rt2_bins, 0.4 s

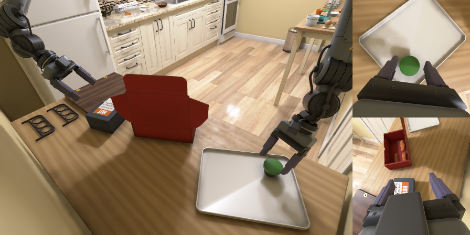R 400 -191 1083, -13 68 -72, 98 19 0, 94. L 357 471 923, 39 -31 -87, -62 -78 0, 70. Base. Camera 809 366 1430, -69 -34 -64, -40 92 -6

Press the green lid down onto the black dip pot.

0 128 128 128 128 128 128 1 113 106 125 128 128 128 64 128 128 128
